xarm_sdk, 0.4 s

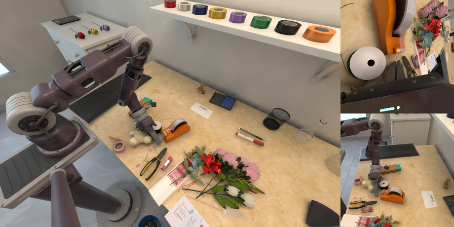R 379 -153 23, -4 -66 -75, -15 -74 66, 2. Camera 169 -410 632, 49 41 -77, 65 -76 0
arm.set_servo_cartesian([378.8, -153.0, 22.9, 138.8, -4.2, -8.1])
arm.set_gripper_position(12)

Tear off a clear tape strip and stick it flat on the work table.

arm.set_servo_cartesian([378.7, -151.7, 37.3, 136.4, -1.7, -16.5])
arm.set_gripper_position(1)
